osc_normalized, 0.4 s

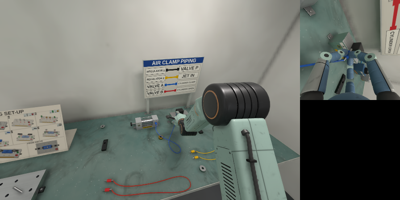R 628 -152 963, 86 -22 -46, 12 -79 60, 5, tips 0 -14 146, 4 2 142, -11 7 146. Base. Head -13 33. Camera 60 189 1528, 81 -19 -55, -23 -97 0

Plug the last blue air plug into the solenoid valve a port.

[0.181, 0.117, 0.008, -0.210, -0.061, 0.170, 1.00, 0.000, 0.000, 0.000, 0.000, 0.000, 0.000, 0.000, 0.000, 0.000, 0.000, 0.000, 0.000, 0.000, 0.000]
